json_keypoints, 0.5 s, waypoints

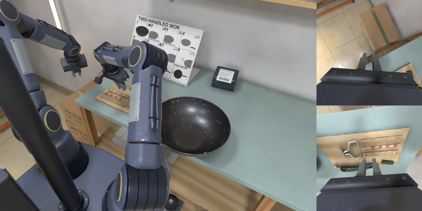R 483 214 97, 30 -1 -95, 1 100 -1, 17. L 446 476 102, 22 37 -90, 85 -53 0, 16. Base. Camera -153 -374 746, 63 38 -67, 52 -85 0
{"right": {"points": [446.2, 214.9, 211.7, 482.5, 195.2, 97.5, 482.8, 232.7, 97.3]}, "left": {"points": [418.6, 431.8, 210.7, 461.1, 466.1, 102.3, 430.2, 485.2, 102.3]}, "base": [0.0, 0.0, 0.000]}

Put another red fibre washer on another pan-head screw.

{"right": {"points": [448.6, 231.3, 162.0, 485.5, 212.3, 47.9, 485.7, 249.7, 47.8]}, "left": {"points": [418.5, 459.0, 205.7, 464.7, 498.6, 100.7, 433.8, 517.7, 100.6]}, "base": [0.0, 0.1, 0.000]}
